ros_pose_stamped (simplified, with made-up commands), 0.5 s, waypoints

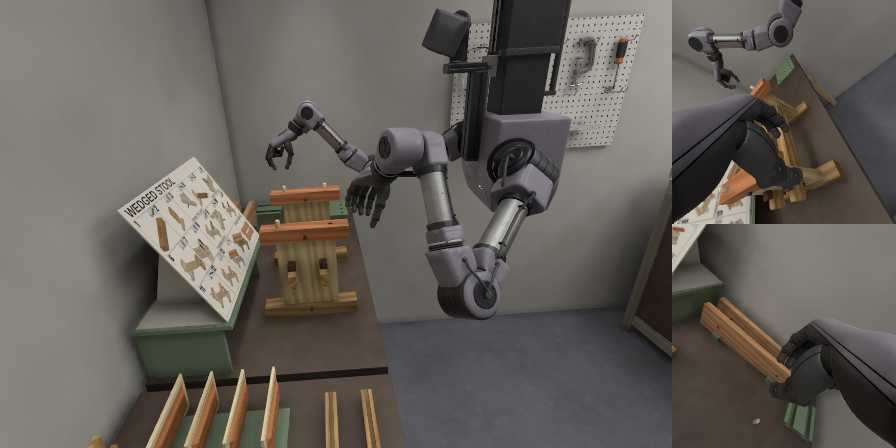R 721 -246 1089, 8 -2 -100, 98 20 8, 30, tips 15 24 124, 22 69 125, 5 69 125, -11 40 66, -27 38 59. L 411 234 1074, 25 3 -97, -24 97 -3, 57, tips 15 -11 124, 24 -82 126, 5 -82 126, -14 -83 121, -36 -83 109. Base. Camera 439 1048 1416, 6 -91 -40, -100 -4 -5
right_pose: {position: {x: 0.7208, y: -0.2455, z: 1.0886}, orientation: {x: 0.634, y: 0.772, z: 0.018, w: 0.040}}
right_gripper: {position: 0.0297}
right_thumb: {thumb_x: 0.0151, thumb_y: 0.0244, thumb_z: 0.1242}
right_index: {index_x: 0.0225, index_y: 0.0690, index_z: 0.1251}
right_middle: {middle_x: 0.0050, middle_y: 0.0692, middle_z: 0.1251}
right_ring: {ring_x: -0.0113, ring_y: 0.0403, ring_z: 0.0659}
right_little: {little_x: -0.0271, little_y: 0.0377, little_z: 0.0590}
left_pose: {position: {x: 0.4107, y: 0.2342, z: 1.0742}, orientation: {x: -0.120, y: 0.985, z: -0.002, w: 0.125}}
left_gripper: {position: 0.0567}
left_thumb: {thumb_x: 0.0152, thumb_y: -0.0108, thumb_z: 0.1242}
left_index: {index_x: 0.0237, index_y: -0.0825, index_z: 0.1257}
left_middle: {middle_x: 0.0050, middle_y: -0.0825, middle_z: 0.1256}
left_ring: {ring_x: -0.0140, ring_y: -0.0825, ring_z: 0.1215}
left_little: {little_x: -0.0356, little_y: -0.0828, little_z: 0.1091}
base: {forward: 0.0000, left: 0.0000, turn_left: 0.000}

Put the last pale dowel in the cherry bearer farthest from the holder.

right_pose: {position: {x: 0.7359, y: -0.3286, z: 0.9145}, orientation: {x: 0.671, y: 0.741, z: 0.002, w: 0.004}}
right_thumb: {thumb_x: 0.0154, thumb_y: 0.0238, thumb_z: 0.1243}
right_index: {index_x: 0.0221, index_y: 0.0691, index_z: 0.1251}
right_middle: {middle_x: 0.0050, middle_y: 0.0693, middle_z: 0.1251}
right_ring: {ring_x: -0.0116, ring_y: 0.0398, ring_z: 0.0653}
right_little: {little_x: -0.0274, little_y: 0.0381, little_z: 0.0585}
left_pose: {position: {x: 0.4105, y: 0.2340, z: 1.0741}, orientation: {x: -0.120, y: 0.985, z: -0.002, w: 0.125}}
left_gripper: {position: 0.0569}
left_thumb: {thumb_x: 0.0153, thumb_y: -0.0108, thumb_z: 0.1243}
left_index: {index_x: 0.0240, index_y: -0.0827, index_z: 0.1257}
left_ring: {ring_x: -0.0140, ring_y: -0.0824, ring_z: 0.1215}
left_little: {little_x: -0.0352, little_y: -0.0820, little_z: 0.1093}
base: {forward: -0.0002, left: 0.0002, turn_left: 0.000}
